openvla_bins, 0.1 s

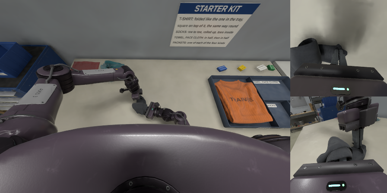R -40 78 708, -89 -20 42, 40 -79 47, 4. L -50 11 769, 15 44 88, -1 -89 45, 3. Base. Head 0 63. Camera 714, 0 -45 -89

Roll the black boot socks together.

128 128 128 128 128 128 5 128 123 123 129 131 128 9 128 128 128 128 128
